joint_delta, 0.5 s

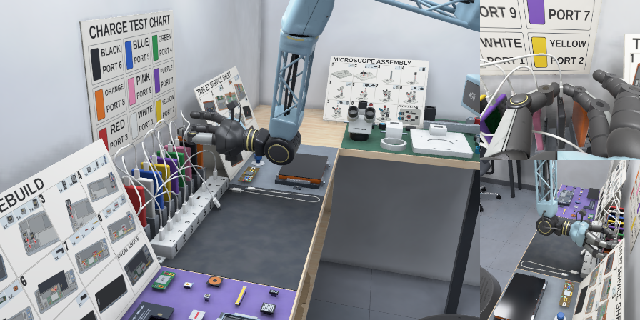R joints -9 68 -19 109 17 -82 108, 880 -153 188, 96 -28 1, -28 -96 -4, 0, tips 0 -10 174, 30 69 178, 0 13 176, -30 69 178. Torso joints 596. Base. Camera 640 1053 574, 7 -93 -36, -100 -8 1

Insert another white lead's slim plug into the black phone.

R493498508498534509487500t500520489i500500500m500468483r500500500 B500500500
